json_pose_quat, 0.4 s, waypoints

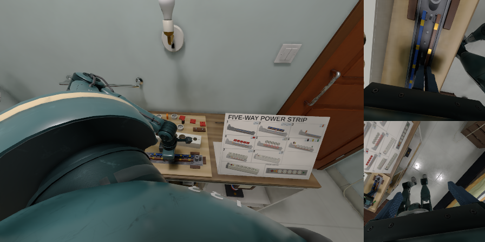R 367 -196 437, 0 0 -100, 0 -100 0, 110. L 250 317 42, 0 0 -100, -72 -69 0, 5. Base. Head 47 45. Camera 85 60 601, 48 52 -70, 73 -68 0
{"right": {"position": [0.367, -0.196, 0.437], "rotation": [0.000, -1.000, 0.000, 0.000], "gripper": 0.110}, "left": {"position": [0.250, 0.317, 0.042], "rotation": [0.001, -0.920, 0.391, 0.001], "gripper": 0.005}, "base": [0.000, 0.000, 0.000], "head": [0.824, 0.778]}

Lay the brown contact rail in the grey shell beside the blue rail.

{"right": {"position": [0.368, -0.196, 0.437]}, "left": {"position": [0.251, 0.317, 0.035], "rotation": [0.000, -0.920, 0.391, -0.002], "gripper": 0.000}}
